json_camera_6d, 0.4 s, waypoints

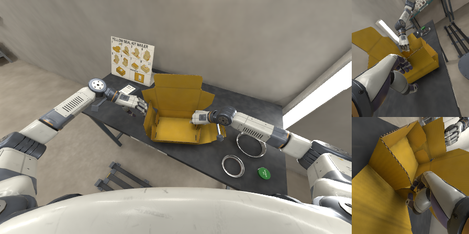R 127 33 722, 2 16 99, -100 -7 3, 0, tips 17 36 105, 20 50 106, 7 46 63, -10 43 56, -22 42 51. L -201 -12 640, 26 59 77, -96 9 25, 46, tips 15 -16 124, 21 -77 125, 4 -77 126, -12 -78 122, -27 -81 109. Base. Head 0 54. Camera 647, 0 -59 -81
{"right": {"position": [0.127, 0.033, 0.722], "rotation": [-0.070, 0.986, -0.154, -0.997, -0.066, 0.031], "gripper": 0.000, "thumb": [0.017, 0.036, 0.105], "index": [0.020, 0.050, 0.106], "middle": [0.007, 0.046, 0.063], "ring": [-0.010, 0.043, 0.056], "little": [-0.022, 0.042, 0.051]}, "left": {"position": [-0.201, -0.012, 0.640], "rotation": [-0.080, 0.804, -0.589, -0.963, 0.090, 0.254], "gripper": 0.046, "thumb": [0.015, -0.016, 0.124], "index": [0.021, -0.077, 0.125], "middle": [0.004, -0.077, 0.126], "ring": [-0.012, -0.078, 0.122], "little": [-0.027, -0.081, 0.109]}, "base": [0.000, 0.000, 0.000], "head": [0.001, 0.938]}

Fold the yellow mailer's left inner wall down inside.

{"right": {"position": [0.128, 0.040, 0.731], "rotation": [-0.067, 0.984, -0.166, -0.997, -0.062, 0.035], "gripper": 0.000, "thumb": [0.020, 0.056, 0.093], "index": [0.023, 0.034, 0.094], "middle": [0.007, 0.045, 0.064], "ring": [-0.010, 0.044, 0.055], "little": [-0.021, 0.042, 0.051]}, "left": {"position": [-0.127, 0.003, 0.652], "rotation": [-0.081, 0.803, -0.591, -0.962, 0.092, 0.256], "gripper": 0.047, "thumb": [0.015, -0.016, 0.124], "index": [0.021, -0.078, 0.125], "middle": [0.004, -0.078, 0.126], "ring": [-0.013, -0.078, 0.122], "little": [-0.027, -0.080, 0.109]}, "base": [0.000, 0.000, 0.000], "head": [0.003, 0.937]}
